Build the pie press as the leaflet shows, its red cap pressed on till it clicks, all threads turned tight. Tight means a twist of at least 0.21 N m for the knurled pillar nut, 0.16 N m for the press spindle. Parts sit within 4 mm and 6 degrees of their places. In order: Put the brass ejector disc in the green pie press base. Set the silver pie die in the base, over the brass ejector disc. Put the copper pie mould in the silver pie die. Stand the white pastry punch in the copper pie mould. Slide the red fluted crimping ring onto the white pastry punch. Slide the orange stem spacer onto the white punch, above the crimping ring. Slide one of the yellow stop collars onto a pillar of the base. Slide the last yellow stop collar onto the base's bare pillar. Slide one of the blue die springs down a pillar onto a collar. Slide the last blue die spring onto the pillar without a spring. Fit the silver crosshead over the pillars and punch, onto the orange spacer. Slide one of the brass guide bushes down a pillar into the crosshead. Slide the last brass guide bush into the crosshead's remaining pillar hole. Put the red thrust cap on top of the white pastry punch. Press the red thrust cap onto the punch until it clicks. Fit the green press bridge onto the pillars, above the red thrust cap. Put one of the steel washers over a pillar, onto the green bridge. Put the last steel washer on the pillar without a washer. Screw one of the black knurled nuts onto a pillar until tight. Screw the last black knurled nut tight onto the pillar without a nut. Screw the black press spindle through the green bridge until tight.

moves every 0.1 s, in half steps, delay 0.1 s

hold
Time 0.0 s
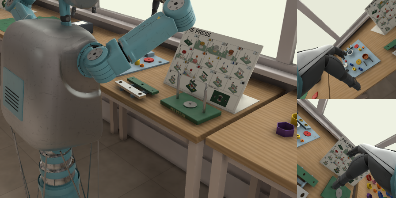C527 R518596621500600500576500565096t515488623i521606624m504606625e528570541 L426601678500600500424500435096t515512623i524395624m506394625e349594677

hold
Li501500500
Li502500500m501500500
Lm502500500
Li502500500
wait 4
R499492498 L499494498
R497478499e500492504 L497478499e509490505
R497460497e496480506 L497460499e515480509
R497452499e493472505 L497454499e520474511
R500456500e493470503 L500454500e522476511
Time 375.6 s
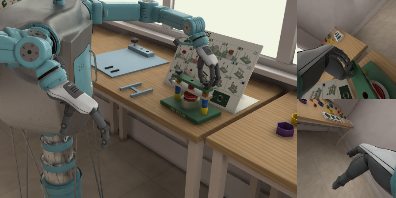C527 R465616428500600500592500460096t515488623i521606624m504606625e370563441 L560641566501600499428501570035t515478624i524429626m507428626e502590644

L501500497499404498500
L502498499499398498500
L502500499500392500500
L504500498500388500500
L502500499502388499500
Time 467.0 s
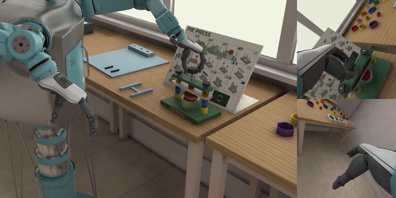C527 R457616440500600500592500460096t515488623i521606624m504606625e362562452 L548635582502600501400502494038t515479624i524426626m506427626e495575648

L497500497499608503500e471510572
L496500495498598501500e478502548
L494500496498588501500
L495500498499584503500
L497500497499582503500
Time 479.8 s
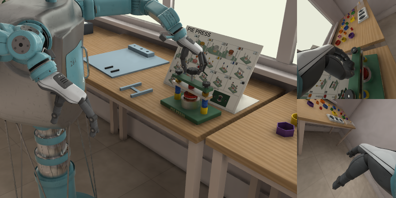C527 R457616440500600500592500461096t515488623i521606624m504606625e362562452 L547636582501600500407501536037t515476624i524425625m506424625e492586657

L499500498500564500500e494500511
L499500498500560500500
L500500496500560500500
L500500496500560500500
L498498494500560500500
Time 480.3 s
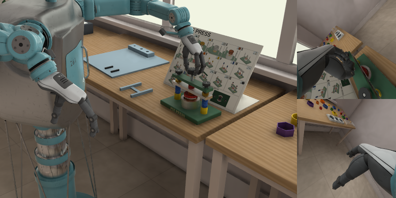C527 R457616440500600500592500460096t515488623i521606624m504606625e362562452 L547636582501600499447501585037t516477624i524425625m506425625e491588660

L498500494500560500500
L496498495500556500500
L498500494500544500500
L498500496500530500500t496473492i498511498m500510498
L498500496501524502500
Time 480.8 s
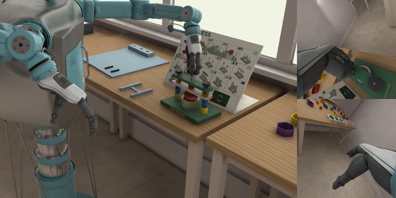C527 R457616440500600500592500460096t515488623i521606624m504606625e362562452 L547636582501600498489502599036t522477624i524427625m506426624e494592653

L498500496501522502500t493473492
L498500496501522502500
L502500499500494500500t492474491
hold
Lt491474491i500509498m501510497
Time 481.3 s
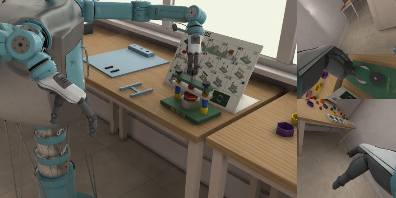C527 R456616440500600500592500460096t515488623i521606624m504606625e362562452 L547636582500600498499502600035t521477625i523428625m505425625e494593651

hold
hold
L502502499500500500500
hold
Lt492474492i498508498m500512497
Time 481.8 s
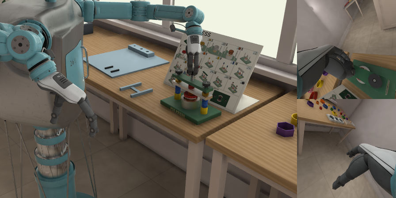C527 R456616440500600500592500460096t515488623i521606624m504606625e362562452 L546636582500600497495503600035t519476624i524429625m506425625e494593653

hold
Lt494482495i499506499m500508498
L506500498t498495499i500502500m500502500
L506500498502502499500t500501500i501499500m500499500
L506500498t500501500i500499500m500498500
Lt499501500i500498500m500498500
Lt498501500i500497500m500497500
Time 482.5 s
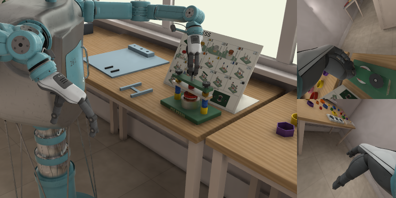C527 R456616440500600500592500460096t515488623i521606624m504606625e362562452 L547636582501600497496503600040t521480625i525427625m506423625e494593652

Lt497506500i500493500m500494500
Lt495513499i499488500m500489500
Lt495518499i499487500m500488500
Lt497511499i499491500m500493500
Lt499504500i500496500m500499500
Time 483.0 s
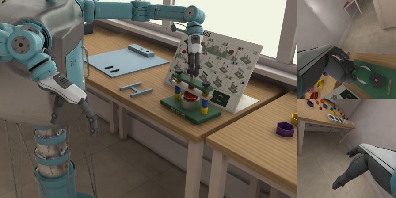C527 R457616440500600500592500460096t515488623i521606624m504606625e362562452 L547636582501600498496502600067t516494624i524414625m506411625e494593652

Lt500499500
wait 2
L500498500
L500496500
L500490500
L500474500
L496452500
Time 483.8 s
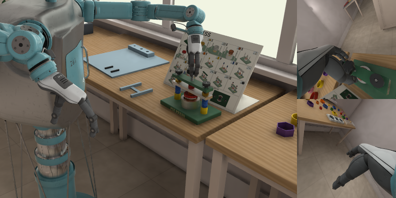C527 R457616440500600500592500460096t515488623i521606624m504606625e362562452 L547635582500600498496502600069t515495624i524412625m506412625e494592652

L484428498
L468412496
L448418493e489458526
L439436492
L446458494501500502500
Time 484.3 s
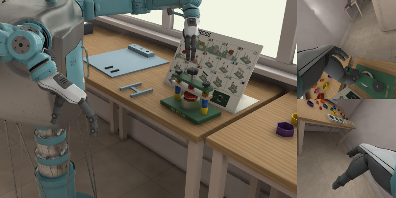C527 R457616440500600500592500460096t515488623i521606624m504606625e362562452 L541616581501600498496502600069t515495624i524412625m506412625e493584655

L462472496
L480486497
hold
hold
hold
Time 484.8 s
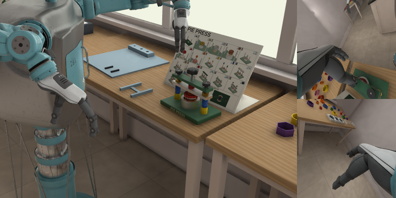C527 R457616440500600500592500460096t515488623i521606624m504606625e362562452 L532610580500600498496502600069t515495624i524412625m506412625e491581659

hold
hold
hold
hold
hold
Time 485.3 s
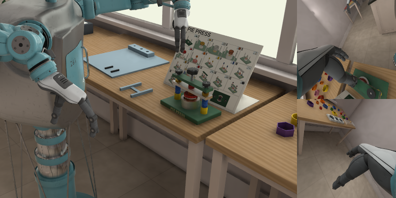C527 R457616440500600500592500460096t515488623i521606624m504606625e362562452 L532610580500600498496502600069t515495624i524412625m506412625e491581659

hold
hold
hold
hold
hold
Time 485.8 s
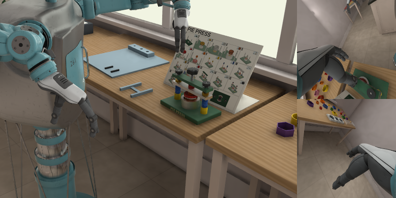C527 R457616440500600500592500460096t515488623i521606624m504606625e362562452 L532610580500600498496502600069t515495624i524412625m506412625e491581659

done
